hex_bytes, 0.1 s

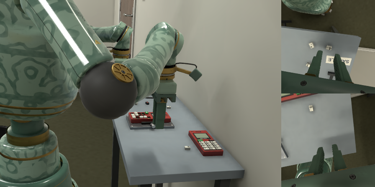R 65 317 740, 1 100 0, 19 -1 -98, 20. L -61 361 1168, 0 100 0, -9 0 100, 27. Base. Camera 1196, 2 31 95, 100 -6 0

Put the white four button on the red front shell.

800800800800800800D18800800800800800800C13800800800
